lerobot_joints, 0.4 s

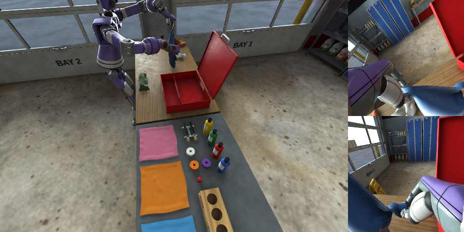R joints 101 66 -101 100 86 -25 55, 547 -211 1090, 10 63 -77, 99 -11 3, 0, tips 14 42 123, 17 53 124, 6 45 63, -10 43 56. L joints 112 12 -80 82 63 -90 67, 548 -43 1228, 0 0 -100, -100 0 0, 0, tips 17 -42 123, 21 -52 124, 6 -45 63, -10 -43 56. Torso joints 520. Base. Camera 312 -1496 1734, 10 64 -76, 98 -18 -2
{"right_j1.pos": 100.9, "right_j2.pos": 66.4, "right_j3.pos": -100.6, "right_j4.pos": 100.1, "right_j5.pos": 85.5, "right_j6.pos": -25.1, "right_j7.pos": 54.8, "right_grip.pos": 0, "right_thumb_x.pos": 14.4, "right_thumb_y.pos": 42.0, "right_thumb_z.pos": 122.9, "right_index_x.pos": 16.8, "right_index_y.pos": 52.5, "right_index_z.pos": 124.3, "right_middle_x.pos": 6.3, "right_middle_y.pos": 44.9, "right_middle_z.pos": 62.7, "right_ring_x.pos": -9.9, "right_ring_y.pos": 42.9, "right_ring_z.pos": 55.5, "left_j1.pos": 112.0, "left_j2.pos": 11.7, "left_j3.pos": -79.9, "left_j4.pos": 81.7, "left_j5.pos": 63.0, "left_j6.pos": -90.0, "left_j7.pos": 67.4, "left_grip.pos": 0, "left_thumb_x.pos": 16.5, "left_thumb_y.pos": -42.1, "left_thumb_z.pos": 122.7, "left_index_x.pos": 21.4, "left_index_y.pos": -52.2, "left_index_z.pos": 124.3, "left_middle_x.pos": 6.3, "left_middle_y.pos": -44.8, "left_middle_z.pos": 62.8, "left_ring_x.pos": -10.0, "left_ring_y.pos": -43.1, "left_ring_z.pos": 55.8, "t1.pos": 519.8, "forward.pos": 0.0, "left.pos": 0.0, "turn_left.pos": 0.0}

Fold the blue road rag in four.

{"right_j1.pos": 94.0, "right_j2.pos": 66.5, "right_j3.pos": -99.6, "right_j4.pos": 100.4, "right_j5.pos": 90.0, "right_j6.pos": -13.3, "right_j7.pos": 55.2, "right_grip.pos": 0, "right_thumb_x.pos": 17.1, "right_thumb_y.pos": 56.9, "right_thumb_z.pos": 116.9, "right_index_x.pos": 19.6, "right_index_y.pos": 37.7, "right_index_z.pos": 117.1, "right_middle_x.pos": 6.3, "right_middle_y.pos": 44.7, "right_middle_z.pos": 62.8, "right_ring_x.pos": -9.9, "right_ring_y.pos": 43.0, "right_ring_z.pos": 55.4, "left_j1.pos": 113.3, "left_j2.pos": 10.3, "left_j3.pos": -79.0, "left_j4.pos": 80.4, "left_j5.pos": 63.8, "left_j6.pos": -91.3, "left_j7.pos": 67.2, "left_grip.pos": 0, "left_thumb_x.pos": 17.2, "left_thumb_y.pos": -56.5, "left_thumb_z.pos": 116.3, "left_index_x.pos": 19.7, "left_index_y.pos": -37.2, "left_index_z.pos": 117.1, "left_middle_x.pos": 6.3, "left_middle_y.pos": -44.7, "left_middle_z.pos": 62.8, "left_ring_x.pos": -10.0, "left_ring_y.pos": -42.3, "left_ring_z.pos": 56.3, "t1.pos": 519.8, "forward.pos": 0.0, "left.pos": -0.1, "turn_left.pos": 0.0}
